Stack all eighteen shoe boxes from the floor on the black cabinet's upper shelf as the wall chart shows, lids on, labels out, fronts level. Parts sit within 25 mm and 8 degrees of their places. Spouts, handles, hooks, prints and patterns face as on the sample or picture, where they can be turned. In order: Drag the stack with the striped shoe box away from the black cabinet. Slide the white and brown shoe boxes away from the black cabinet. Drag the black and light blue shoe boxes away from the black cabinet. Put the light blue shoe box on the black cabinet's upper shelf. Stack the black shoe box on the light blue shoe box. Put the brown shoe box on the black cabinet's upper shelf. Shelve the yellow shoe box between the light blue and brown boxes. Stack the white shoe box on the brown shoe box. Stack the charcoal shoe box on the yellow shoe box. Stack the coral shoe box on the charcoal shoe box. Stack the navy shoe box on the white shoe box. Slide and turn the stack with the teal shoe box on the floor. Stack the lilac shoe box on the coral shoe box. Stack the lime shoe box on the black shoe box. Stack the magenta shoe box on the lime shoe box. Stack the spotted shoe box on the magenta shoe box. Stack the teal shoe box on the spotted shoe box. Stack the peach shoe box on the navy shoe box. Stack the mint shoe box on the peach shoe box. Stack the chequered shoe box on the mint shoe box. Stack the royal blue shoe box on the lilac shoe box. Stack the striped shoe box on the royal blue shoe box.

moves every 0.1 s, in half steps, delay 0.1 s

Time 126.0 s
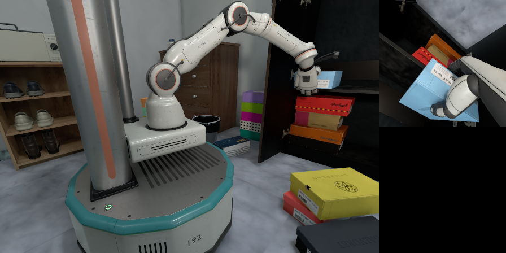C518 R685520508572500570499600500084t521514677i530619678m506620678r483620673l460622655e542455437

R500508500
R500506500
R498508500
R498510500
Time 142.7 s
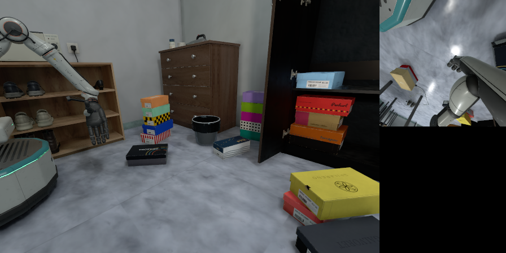C518 R368561460549501413499600501136t522456655i530676656m505677657r482678652l459670628e292447477

hold
hold
hold
R488506499502506501500
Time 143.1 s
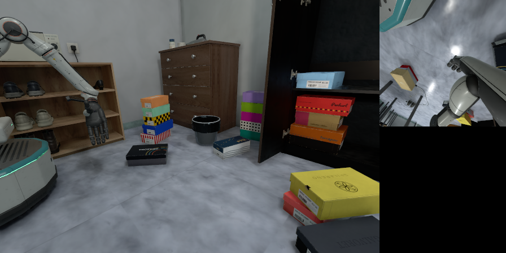C518 R368561460549501413499600501136t522456655i530676656m505677657r482678652l459670628e292447477

R474516497506512500500
R459526497510520501500
R447534498512528501500
R438538500513532499500
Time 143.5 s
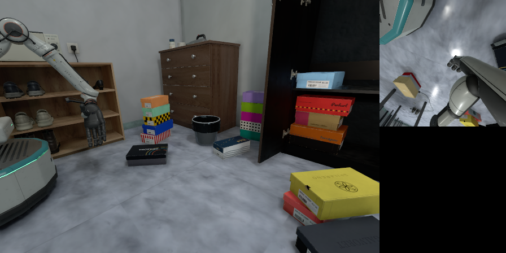C518 R361566459539506408499600506136t522456655i530676656m505677657r482678652l459670628e292447477

R431540502513536499500
R428540506512538501500
R429538510512538501500
R429534512513538499500
